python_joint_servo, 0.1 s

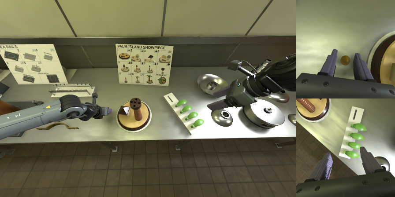R joints 142 65 -116 117 -76 28 -85, 451 -287 289, 24 29 -93, 78 -63 0, 68. L joints 105 53 -122 112 -49 -21 -42, 548 274 35, 48 -4 -88, -9 -100 0, 40. Torso joints 555. Base. Camera 231 -2 636, 56 -1 -83, -2 -100 0
right.servo_j([2.476, 1.128, -2.029, 2.044, -1.330, 0.485, -1.476])
right.gripper.move(0.068)
left.servo_j([1.827, 0.933, -2.135, 1.953, -0.852, -0.373, -0.740])
left.gripper.move(0.040)
torso.move(0.555)
base.move(0.000, 0.000, 0.000)

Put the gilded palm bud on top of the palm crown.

left.servo_j([1.818, 0.930, -2.137, 1.946, -0.844, -0.376, -0.745])
